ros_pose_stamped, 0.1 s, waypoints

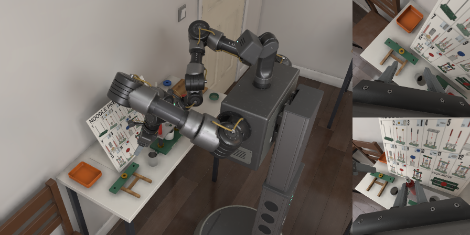R 483 48 195, 63 41 -66, 55 -84 0, 20. L 476 241 182, 39 19 -90, 44 -90 0, 68. Base. Camera -260 1092 1322, 40 -64 -66, -85 -53 -1
right_pose: {position: {x: 0.4831, y: 0.0481, z: 0.1947}, orientation: {x: -0.873, y: -0.260, z: -0.397, w: 0.117}}
right_gripper: {position: 0.0202}
left_pose: {position: {x: 0.4758, y: 0.2407, z: 0.1824}, orientation: {x: -0.950, y: -0.218, z: -0.218, w: 0.050}}
left_gripper: {position: 0.0680}
base: {forward: 0.0000, left: 0.0000, turn_left: 0.000}

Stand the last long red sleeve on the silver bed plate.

right_pose: {position: {x: 0.4826, y: 0.0476, z: 0.1953}, orientation: {x: -0.875, y: -0.255, z: -0.394, w: 0.115}}
right_gripper: {position: 0.0333}
left_pose: {position: {x: 0.4761, y: 0.2401, z: 0.1828}, orientation: {x: -0.950, y: -0.218, z: -0.218, w: 0.050}}
base: {forward: 0.0000, left: 0.0000, turn_left: 0.001}
